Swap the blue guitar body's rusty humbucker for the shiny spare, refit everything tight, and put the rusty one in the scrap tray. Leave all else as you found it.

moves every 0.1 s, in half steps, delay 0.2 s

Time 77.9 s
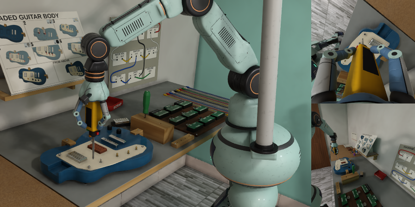C520 R459616512499600502421499561039t500474644i525513645m474512645e531515542

R572498574
R572498576
R572500576
R572500574
R572500574
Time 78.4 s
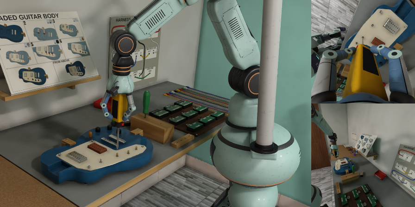C520 R476616530499600501421499561039t500474644i525513645m474512645e543504551

R566500568
R557500560
R541498545
R528498529
R513498514
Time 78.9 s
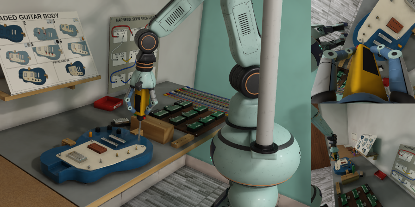C520 R494617548499600501421499561039t500474644i525513645m474512645e558497560

hold
R500500500
hold
hold
hold
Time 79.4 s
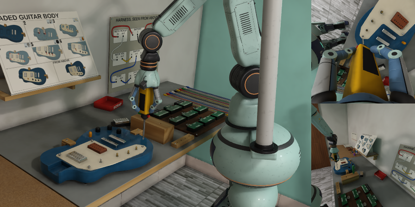C520 R496617551500600502421499561039t500474644i525513645m474512645e561496561

R500516498
R499534496500500502500
R502534498
R502526500
R500520500
R500518500
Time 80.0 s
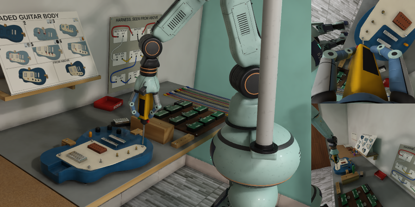C520 R496622550499600502421498561039t500474644i525513645m474512645e557497560

R500518500
hold
hold
hold
hold
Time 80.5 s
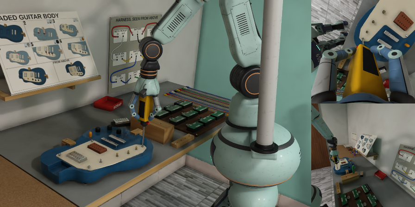C520 R496624550499600502421498561039t500474644i525513645m474512645e556498560

hold
hold
hold
hold
hold
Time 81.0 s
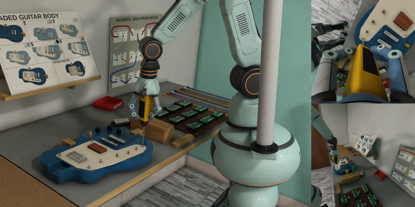C520 R496624550499600502421498561039t500474644i525513645m474512645e556498560

hold
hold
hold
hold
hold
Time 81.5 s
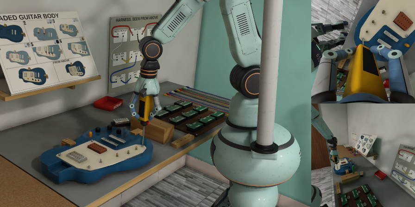C520 R496623550499600502421498561039t500474644i525513645m474512645e556497560

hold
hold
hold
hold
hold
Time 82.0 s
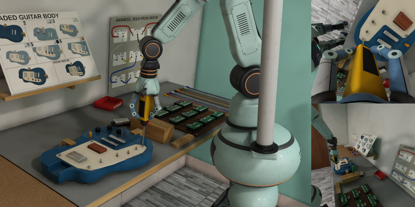C520 R496623550499600502421498561039t500474644i525513645m474512645e556497560

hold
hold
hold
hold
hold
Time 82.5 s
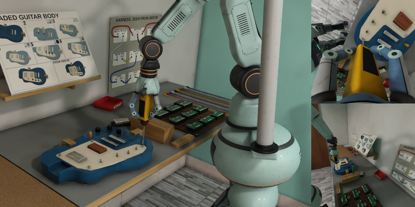C520 R496623550499600502421498561039t500474644i525513645m474512645e556497560

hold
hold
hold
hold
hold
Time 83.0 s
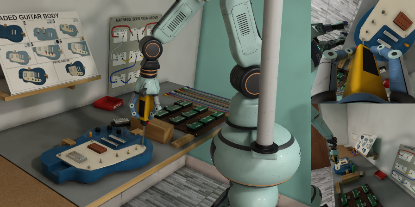C520 R496623550499600502421498561039t500474644i525513645m474512645e556497560

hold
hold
R500498500
R500476502502498500500
R504460509502492500500
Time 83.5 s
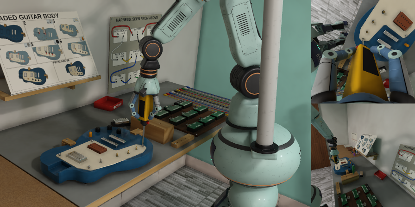C520 R496623550499600502421498561039t500474644i525513645m474512645e557497560

R508458521500484500500
R514474538500474500500
R516488550500466500500
R516492552500464500500
R519492553500464500500
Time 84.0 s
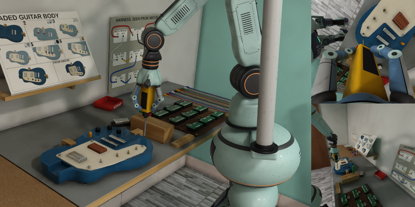C520 R498616555499600502414498551039t500474644i525513645m474512645e563495562

R519494553502464500500
R519494553502462500500
R518494551502462500500
R519494553502464500500
R523496567502468500500
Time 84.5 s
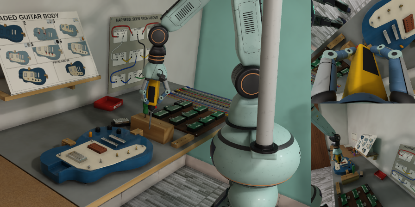C520 R503614571498600501401498515039t500474644i525513645m474512645e570493564

R528500578502474500500
R528502582502482500500
R528502580502488498500
R523502565502492498500
R515502544502494500500
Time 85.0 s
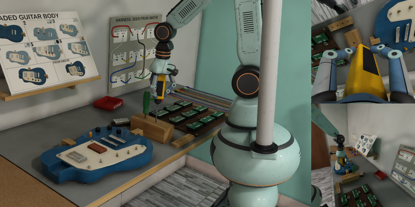C520 R509614588497600501400497492039t500474644i525513645m474512645e572493566

R506500521
R501498506
hold
hold
hold
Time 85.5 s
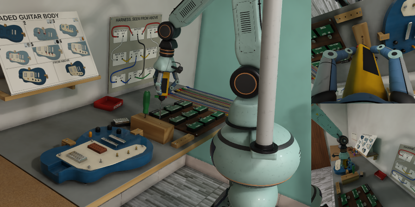C520 R513614599498600501401498487039t500474644i525513645m474512645e571493567

hold
hold
R502514502
R505530503
R502534502
R500532500
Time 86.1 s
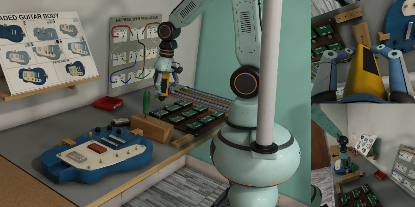C520 R513615599498600501401498487039t500474644i525513645m474512645e570493568

R500540500
R502550500500498500500
R500550500
R500544500
R500534500
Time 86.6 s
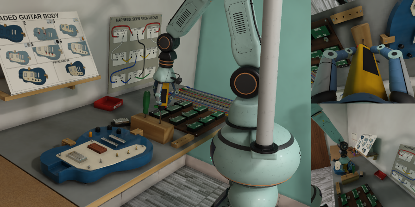C520 R513629599498600501401498486039t500474644i525513645m474512645e560497573

R500524500
R502512500
hold
hold
hold
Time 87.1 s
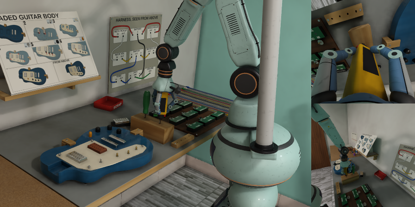C520 R513636599498600501401498486039t500474644i525513645m474512645e555499576

R500502500t500514494i480489491m520489491
Rt500501500i499500500m501500500
Rt500498500i501501500m498501500
R500502500t500496500i503502500m497502500
R500500500t500489500i508505500m492505500
R500494500t500475501i521513500m479514500
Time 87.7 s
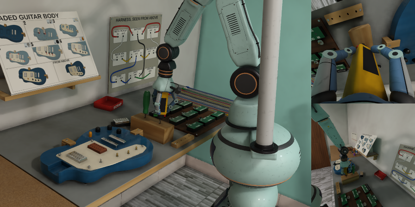C520 R513636599498600501401498486044t500472645i527514646m472513645e555499575

R500474500t500467502i528517501m473518501
R500450500500502498500t500462501i532519501m469520501
R500428500t500472500i524515500m476515500
R500416500t500483499i514509499m485509499
R500416500500500498500
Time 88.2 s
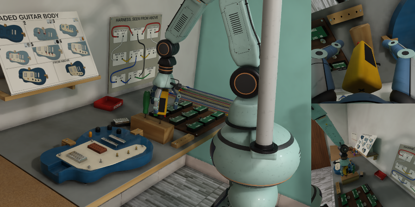C520 R513630599498600501401499487115t500434647i557532648m443532647e560497573

R500428500m499501500
R500446500498502498500
R500464500t500501500
R500482500500500498500
hold
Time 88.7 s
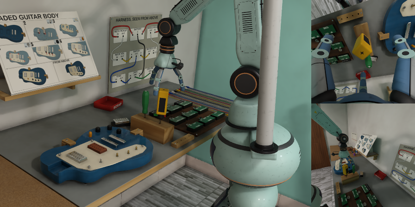C520 R513610599499600500401499488142t500417646i571541646m429541646e574493566

hold
hold
hold
R476500494500492500500
R452500485500482500500
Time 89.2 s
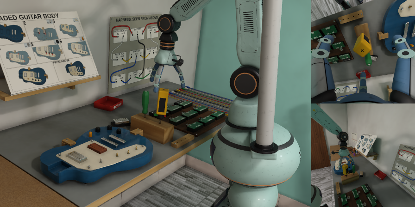C520 R513607599500600500401500488142t500418646i571541646m429541646e575492565

R433500479500472500500
R420498475500468500500
R415498474500466500500
R417502473498466500500
R430520477498472502500
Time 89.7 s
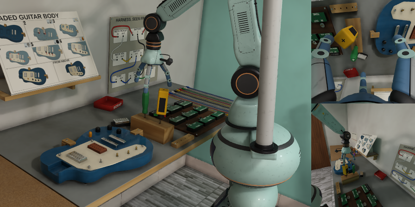C520 R498607594501600501406501467142t500418646i571541647m429541646e566494568

R448542484500480502500
R474568491500490502500
R491588498
R500594500
R502590500
